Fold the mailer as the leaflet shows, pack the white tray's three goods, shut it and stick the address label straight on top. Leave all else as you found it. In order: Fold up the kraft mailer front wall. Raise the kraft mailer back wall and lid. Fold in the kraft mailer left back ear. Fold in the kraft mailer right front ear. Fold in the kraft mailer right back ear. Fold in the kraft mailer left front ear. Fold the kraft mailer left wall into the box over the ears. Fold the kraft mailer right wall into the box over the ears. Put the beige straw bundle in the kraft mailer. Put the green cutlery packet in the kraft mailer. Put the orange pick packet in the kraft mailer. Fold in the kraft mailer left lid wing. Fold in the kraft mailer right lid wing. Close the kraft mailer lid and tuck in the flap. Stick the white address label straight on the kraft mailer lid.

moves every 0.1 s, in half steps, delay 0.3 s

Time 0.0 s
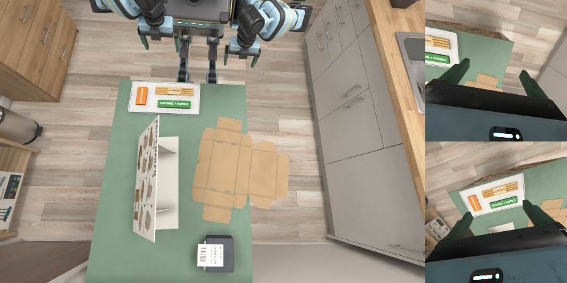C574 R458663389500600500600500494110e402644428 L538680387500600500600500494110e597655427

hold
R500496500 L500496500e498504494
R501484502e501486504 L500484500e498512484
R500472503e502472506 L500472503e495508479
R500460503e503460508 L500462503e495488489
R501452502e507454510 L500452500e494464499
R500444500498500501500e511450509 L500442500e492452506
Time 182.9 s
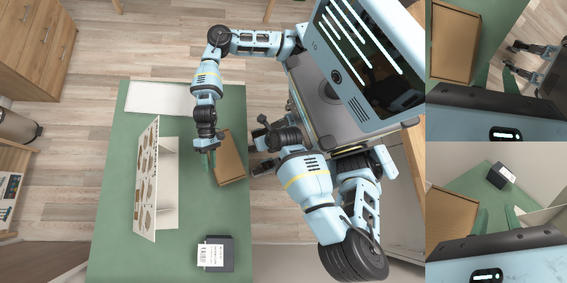C574 R507694270509545411439432459037e514660394 L557688305492597524593498536030e578614219

R497500434492494537500e504480430
R497502431492492537500e508490433 L500500500
R497506428493492535500e511502430
R496504426493492535500e515506432
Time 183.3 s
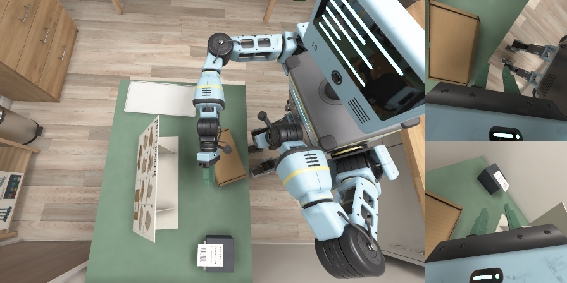C574 R506692255503542409462416461037e514656381 L557688305493597524593498536030e578614219

R495504427492494537500e518514433
R497504434493494535500e520520439
R498504460495496521500
hold
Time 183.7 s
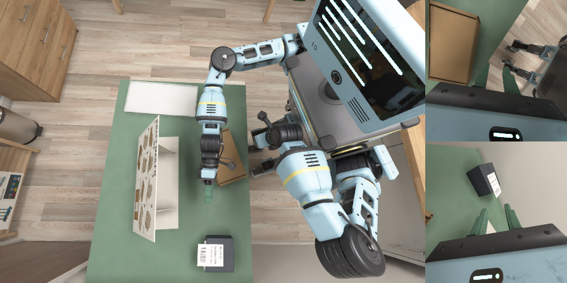C574 R506693239497536407489407464037e517658366 L557688304493597525593498536030e578615218

hold
R498500501
hold
hold
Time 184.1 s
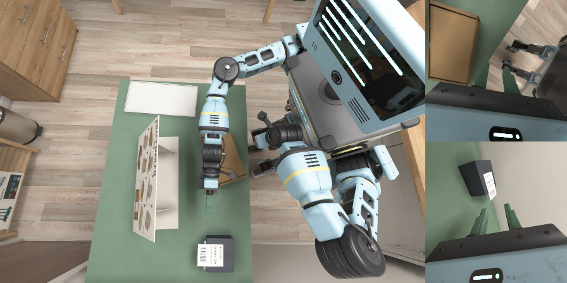C574 R506694234496534406499406466037e519660361 L557688305493597525593498536030e578615218

R500500500 B501504499
B503511498
B505518497
B506524496
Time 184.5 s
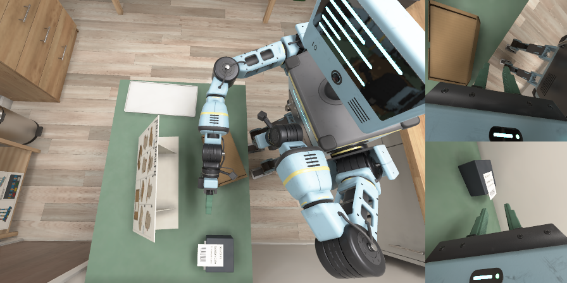C574 R506693234496534406498406466037e519660360 L557688304493597524593498536030e578615218

B507529495
B508532494
B509533494
B509531494
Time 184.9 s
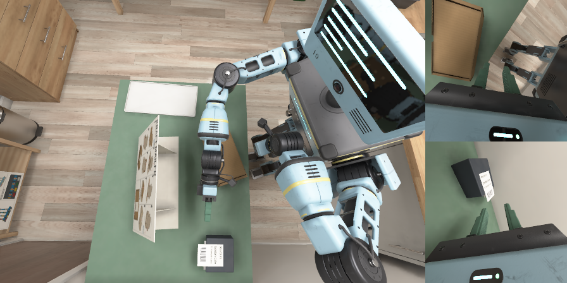C574 R504694225495534406498406466037e520660351 L557688295493597525594498535030e576615208

B508528495
B506523496
B504516497
B502509498
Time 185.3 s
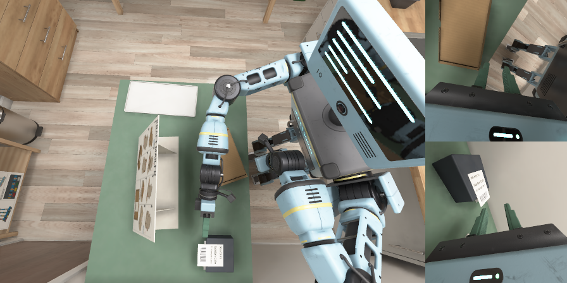C574 R502694211493534406497406466037e520660339 L556688280494597525594498533030e574615195

hold
hold
hold
hold
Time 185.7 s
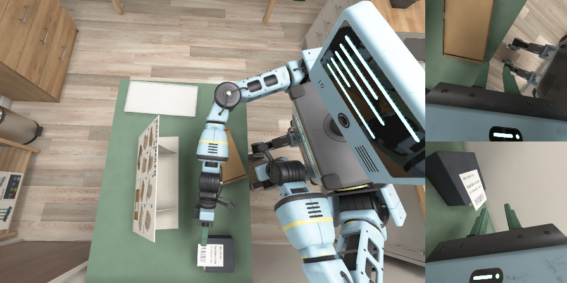C574 R502694208492534406497406466037e520660335 L556688277494597525595498532030e573615190

hold
hold
hold
R494514499
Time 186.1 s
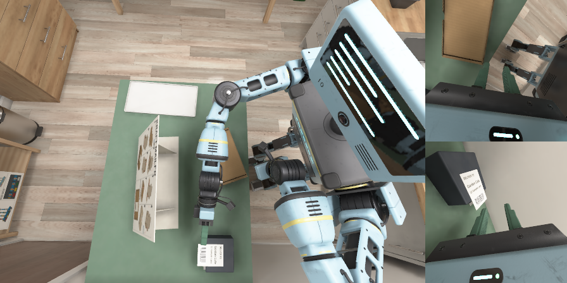C574 R502694209492534406497406466037e520660335 L556688277494597525595498532030e573615190

R489532495500502500500
R488548494
R487552489500502500500
R489552485
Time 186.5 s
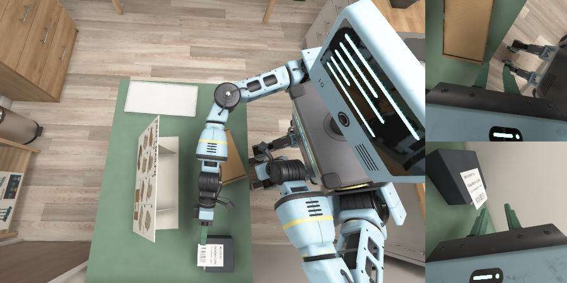C574 R500697208492534406497406466037e520664334 L556688277494597525595498532030e573615190

R493546480
R497540472
R500532466
R503522466
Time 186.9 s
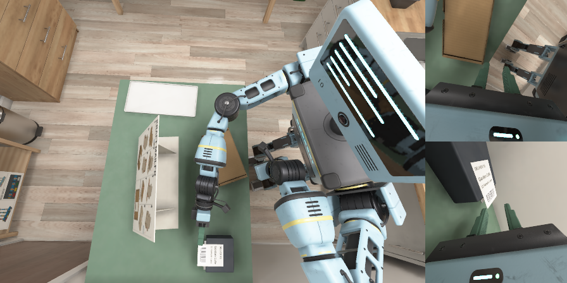C574 R498709204491534406496406466037e524677330 L556688277494597525595498532030e573615190

R501510470
R500502483
hold
hold
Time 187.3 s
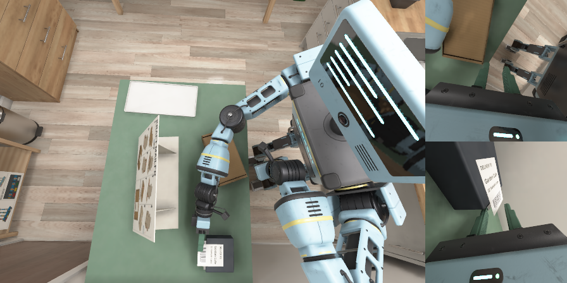C574 R499713198491534406497406466037e531684321 L556688277494597525595498532030e573615190

R498500501500500500464
hold
hold
hold
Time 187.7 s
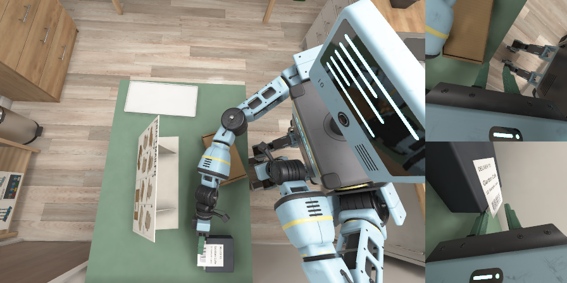C574 R499712197491534406497406466027e531684320 L556688277494597525595498532030e573615190

R500498500
R501476502
R502450506
R502438523
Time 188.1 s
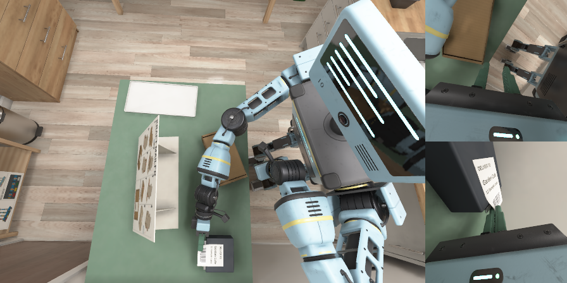C574 R499712197491534406496406466000e531684320 L556688277494597525595498532030e573615190

R504442544500498500500
R507456561500494500500
R512474575500490500500
R514490588500488500500
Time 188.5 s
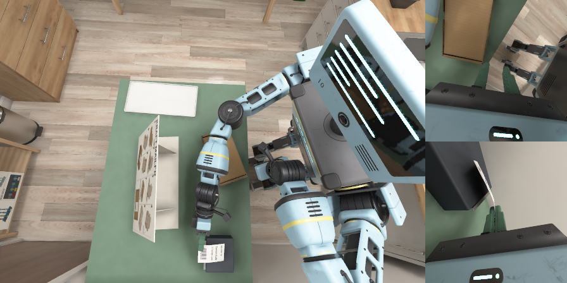C574 R499700204492534406497406466000e524672328 L556688277494597525595498532030e573615190

R514498596500488500500
R515502600500486500500
R515500600500486500500e496524601
R515502600500488500500
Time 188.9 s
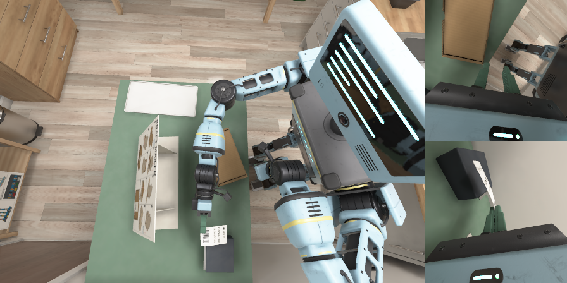C574 R501698221498534406499406466000e517671348 L556688277494597525595498532030e573615190

R515502600500488500500
R515504600500488500500
R514502601500488500500
R515502603500486500500
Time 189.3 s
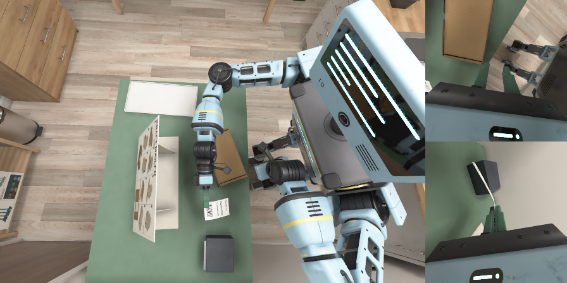C574 R505698243506534406502406466000e518675370 L556688277494597525595498532030e573615190

R516502602500486500500
R515504600500488500500
R514504601500488500500e539510578
R514502601499488498500e542506576
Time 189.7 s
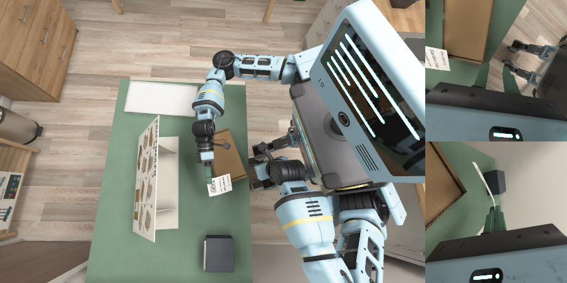C574 R508698265515535407506406466000e524681390 L556688277494597525595498532030e573615190

R513500597499488498500e542504568
R510502579500490500500
R506502557500492500500
R504500529
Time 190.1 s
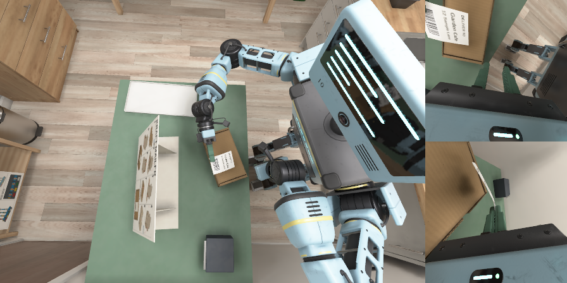C574 R511698289523534409508406467000e533683406 L556688277494597525595498532030e573615190

R501500509
hold
hold
R498512501 L477512506
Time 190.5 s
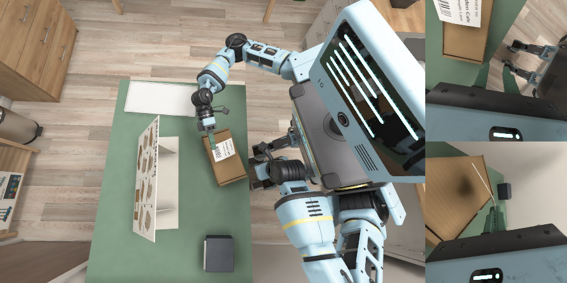C574 R512698295525534409509406467000e536683412 L556688277494597525595498532030e573615190

R498524504 L452524512503500500500
R496534505 L430536519504500502500
R496538508 L416544521504500502500e457534526
R498542511 L412546521504500502500e457538529
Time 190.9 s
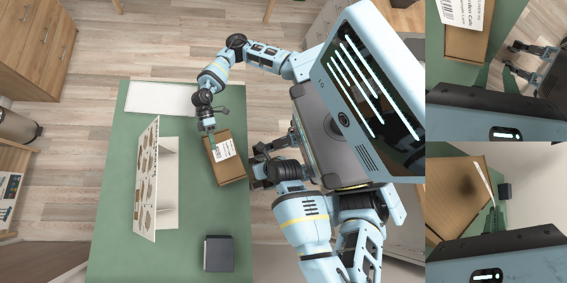C574 R512701295525534410509406467000e537684412 L551690278494596526595497532030e570617192

R497540512 L415544522504500502500e459538529
R497534510 L430536519504500502500
R499522508 L449524512502500503500
R499510506 L475512506
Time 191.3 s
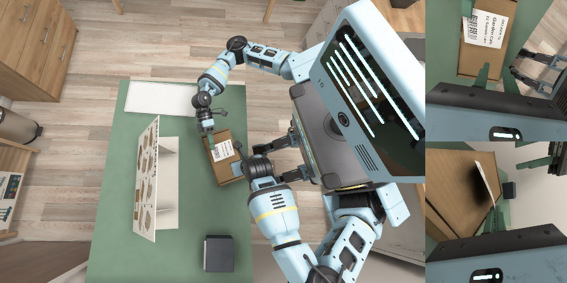C574 R511711298525534409509406467000e539687412 L530701284493596529595497532030e560625198

hold
R500500500 L500500500
hold
L498502504
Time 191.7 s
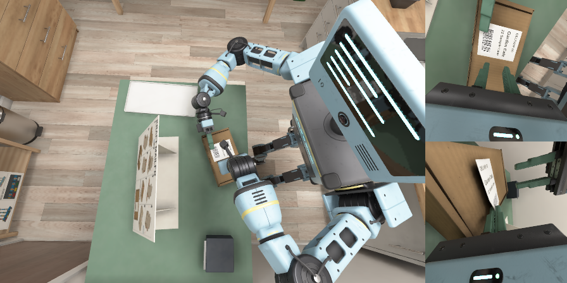C574 R510713299525534409509406467000e540689412 L525703285492595529595498532030e557629200

L493516517493500497500
L488532531486500495500
L487538537484500494500
L487538534484500494500
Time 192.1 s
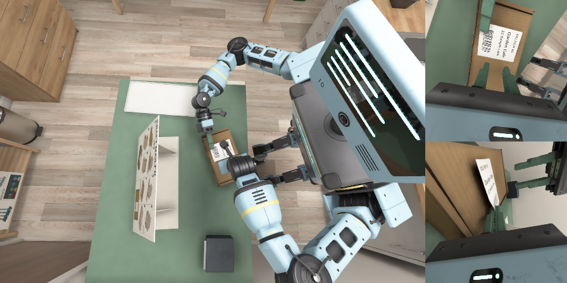C574 R510713298525534409509406467000e540689412 L525705286493596528595498532030e556629203

L492540520
R502498499500500500518 L497538507497500500500
R502494499 L502524499
R500490500500500500512
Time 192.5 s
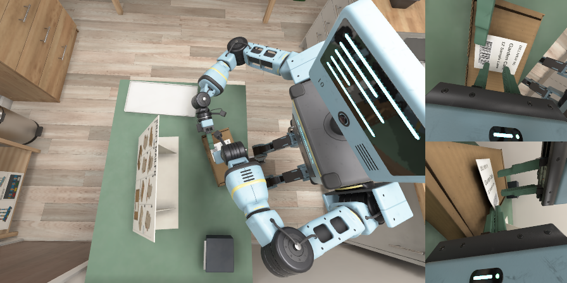C574 R510713299525534409509406467000e540689412 L522713293496598517595498532030e549633216

L500514497
R496498505
R488498518
R482498530
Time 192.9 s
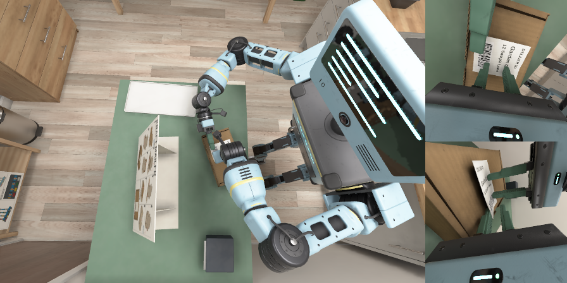C574 R511711298525534409509406467019e540688412 L522715293497598518595498532030e549634216

R480498537
R482496537502500499500
R500494537505504489500
R517492537508508477500
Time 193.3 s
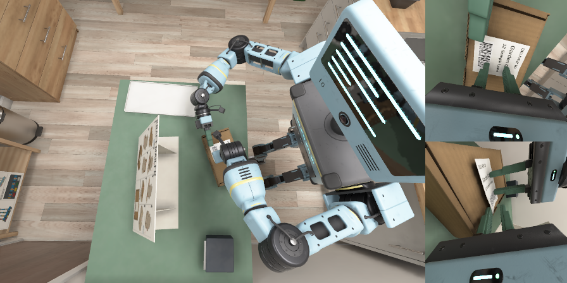C574 R508711304525534409509406467019e541687414 L522715293497598518595497532030e549634216

R522492538510512473500e523472535
R521498536510512473481e522470534 Le499496506
R514524522506506484500
R504548505
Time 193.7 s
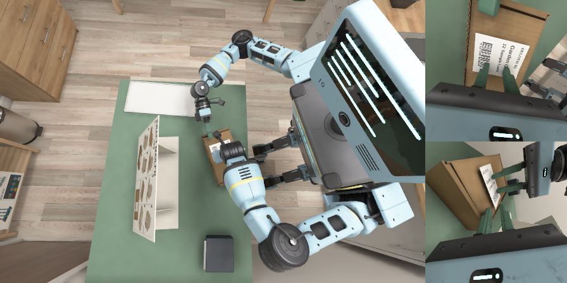C574 R510709313525536410491408461018e546683421 L522715293497598518595497532030e549634216

R499538498
R497520500502500499500
hold
hold
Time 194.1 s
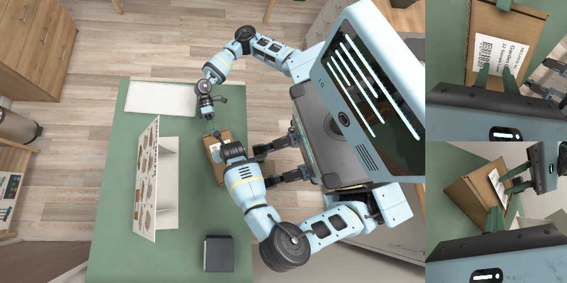C574 R512714315525535410487409461000e548683423 L522715293496598518595498532030e549633217

L501500494498500501479
L503490493
hold
L496500498
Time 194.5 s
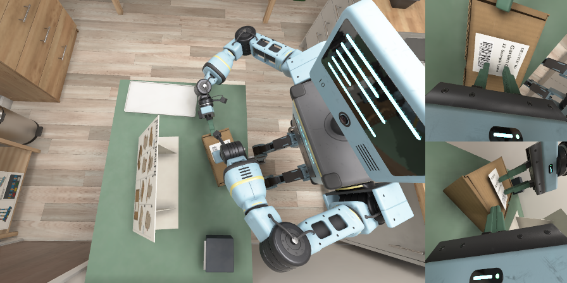C574 R512714315525534410486409461000e548683423 L522715293496598517595498532026e549632217

L496510498
L497512502
L493508517
L488506531
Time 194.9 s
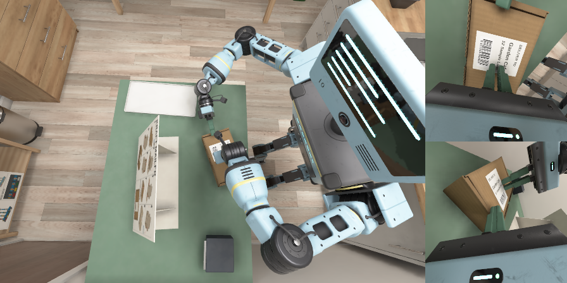C574 R512714315525534410486409461000e548683423 L522715292496598517595499532007e550632216

L484506539
L482506540
L484506539
L485506538503500500530
